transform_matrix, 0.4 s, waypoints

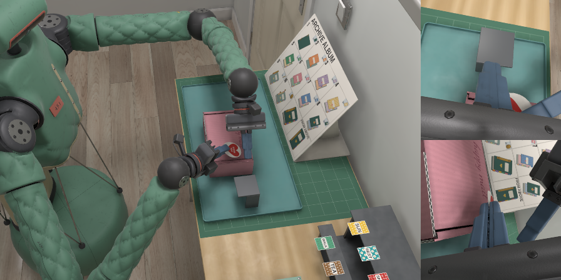R 721 -209 118, 62 71 -33, 39 8 92, 0. L 791 -237 136, 13 -69 -71, -99 -17 -1, 0. Base. Camera 742 -1093 1217, -5 64 -77, 100 7 0
right matrix: -0.676 0.390 0.625 0.721 0.701 0.081 0.708 -0.209 0.226 0.917 -0.329 0.118; gripper: 0.000
left matrix: 0.113 -0.985 0.129 0.791 -0.702 -0.171 -0.691 -0.237 0.703 -0.012 -0.711 0.136; gripper: 0.000
base: 0.000 0.000 0.000

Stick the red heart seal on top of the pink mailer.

right matrix: -0.656 0.416 0.631 0.703 0.715 0.074 0.695 -0.131 0.242 0.907 -0.346 0.109
left matrix: 0.115 -0.986 0.124 0.762 -0.702 -0.169 -0.692 -0.143 0.703 -0.008 -0.711 0.138
base: 0.000 0.000 -0.001
